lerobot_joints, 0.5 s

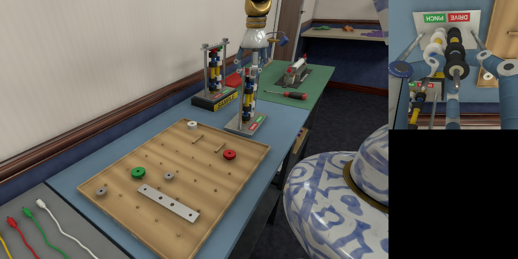R joints 12 29 -30 94 16 62 -107, 456 -268 978, 0 1 -100, 50 87 0, 32, tips 0 -19 146, 23 13 146, -24 13 147. Torso joints 516. Base. Camera 184 442 1220, 50 -69 -52, -82 -57 -4
{"j1.pos": 12.3, "j2.pos": 29.0, "j3.pos": -29.7, "j4.pos": 94.0, "j5.pos": 16.1, "j6.pos": 61.6, "j7.pos": -106.8, "grip.pos": 23, "thumb_x.pos": 0.0, "thumb_y.pos": -19.3, "thumb_z.pos": 146.1, "index_x.pos": 22.7, "index_y.pos": 12.7, "index_z.pos": 146.1, "middle_x.pos": -23.9, "middle_y.pos": 12.8, "middle_z.pos": 147.2, "t1.pos": 515.5, "forward.pos": 0.0, "left.pos": 0.0, "turn_left.pos": 0.0}

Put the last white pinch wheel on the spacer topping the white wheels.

{"j1.pos": 11.0, "j2.pos": 26.1, "j3.pos": -30.2, "j4.pos": 88.4, "j5.pos": 13.9, "j6.pos": 69.5, "j7.pos": -103.0, "grip.pos": 34, "thumb_x.pos": 0.0, "thumb_y.pos": -30.7, "thumb_z.pos": 146.1, "index_x.pos": 28.0, "index_y.pos": 16.3, "index_z.pos": 146.1, "middle_x.pos": -28.5, "middle_y.pos": 16.0, "middle_z.pos": 147.2, "t1.pos": 515.5, "forward.pos": -0.1, "left.pos": -0.1, "turn_left.pos": 0.0}
